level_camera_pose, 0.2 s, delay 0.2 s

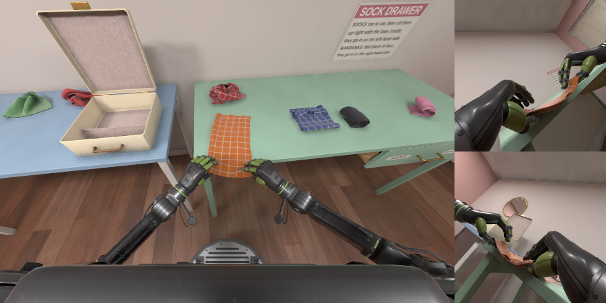R 72 513 313, -68 47 56, -36 -88 30, 0, tips 14 38 125, 22 50 126, 4 49 126, -13 46 122, -27 49 109. L -56 513 321, 56 47 68, -30 88 -35, 23, tips 16 -31 123, 21 -68 124, 4 -69 125, -13 -67 122, -28 -69 109. Base. Head 0 52. Camera 720, 0 79 62, 100 0 0
R518628328432547556464412530000t500500500i500500500m500500500r500500500l500500500 L486628330556547568470588465023t500500500i500500500m500500500r500500500l500500500 B500500500 E500500

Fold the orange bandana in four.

Rt506537481i497480490m501489494r500501500 L485628330556547568470588465015t499498501i500506501m500508501r500506500l501506500
